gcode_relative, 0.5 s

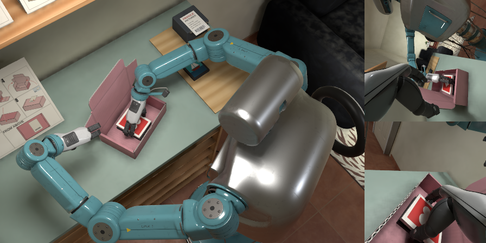R 495 1 857, 0 0 -100, -1 100 0, 79, tips 15 1 124, 21 95 126, 4 96 125. L 549 193 1063, 23 -41 -88, 57 79 -22, 64, tips 15 -7 124, 21 -86 126, 4 -86 125. Base. Camera 66 464 2191, 19 -38 -90, -87 -50 3

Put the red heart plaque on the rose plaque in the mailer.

T1 G91 G1 X-0.1 Y0.1 Z-6.0 A0.0 B0.2 C0.0 S85.0
T1 M100 (thumb) -1.7 -31.5 1.7
T1 M100 (index) 0.8 23.5 -0.8
T1 M100 (middle) -0.2 12.4 0.2
T2 G91 G1 X0.0 Y0.0 Z0.0 A0.0 B0.0 C0.0 S64.9
